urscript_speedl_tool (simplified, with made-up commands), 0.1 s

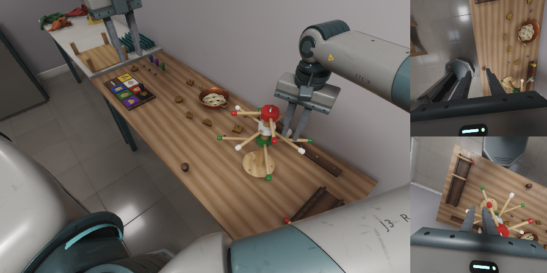R 220 456 420, 0 100 1, -81 0 59, 21. L -242 305 628, 0 100 0, 76 0 65, 44. Base. Camera 803, -4 74 67, 100 5 0

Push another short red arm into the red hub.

right: speedl(in_tool([0.040, -0.169, 0.192, 0.02, 0.03, 1.54]), a=5)
right: rq_move(219)
left: speedl(in_tool([0.000, 0.000, 0.000, 0.00, 0.00, 0.00]), a=5)
left: rq_move(167)
set_base([0.000, 0.000, 0.00])
